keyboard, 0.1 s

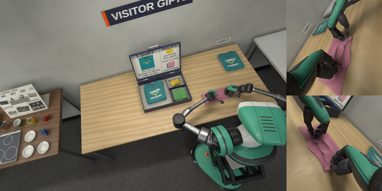R 558 1451 717, -10 99 -8, -66 0 75, 4, tips 15 37 124, 21 56 125, 4 56 125, -12 57 121, -28 59 109. L 413 1447 685, -1 100 -1, -56 -2 -83, 0, tips 15 -42 123, 20 -57 126, 3 -54 125, -13 -49 122, -28 -52 109. Base. Camera 2270, -14 87 47, 99 16 0

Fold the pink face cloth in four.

R> z4 L> r1
